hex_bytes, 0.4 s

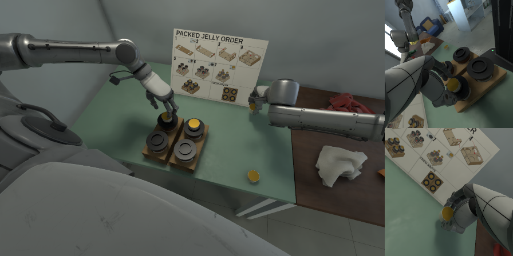R 272 582 483, 0 100 1, 8 -1 100, 36, tips 14 24 134, 26 76 136, 7 77 135, -11 46 62. L -117 519 418, 0 100 1, -88 0 47, 50, tips 13 -18 134, 26 -84 135, 7 -85 135, -11 -44 67. Base. Head 28 57. Camera 667, 0 84 54, 100 0 0

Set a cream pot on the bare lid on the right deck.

B1A4BA7287FA7EA6BDCBA8008008008008008008008008008008008007A1A976858008008006BB7F98428017FE7C98008007C7800801808828800800800800800
